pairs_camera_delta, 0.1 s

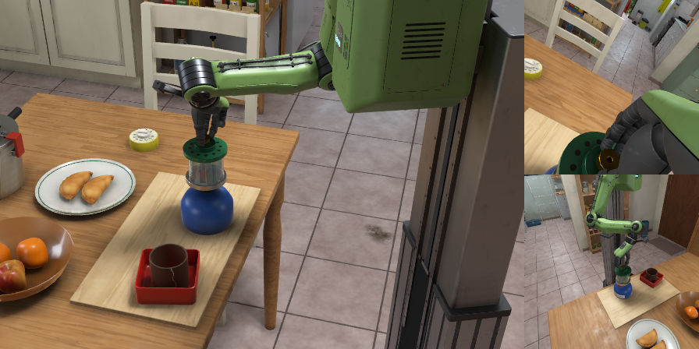R -127 -83 1611, -10 81 57, 32 -52 79, 19, tips 14 30 124, 24 64 126, 6 64 124, -10 43 56. Base. Camera 1086, 1 -83 -56

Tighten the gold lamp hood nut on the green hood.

position x=+1 y=-2 z=+2 rotation rx=+0.3 ry=+0.4 rz=+0.7 grip=+1 thumb thumb_x=+0 thumb_y=-1 thumb_z=+0 index index_x=+0 index_y=+2 index_z=+0 middle middle_x=+0 middle_y=+2 middle_z=+0 ring ring_x=+0 ring_y=-2 ring_z=+0 | base forward=+0 left=+0 turn_left=+0.0
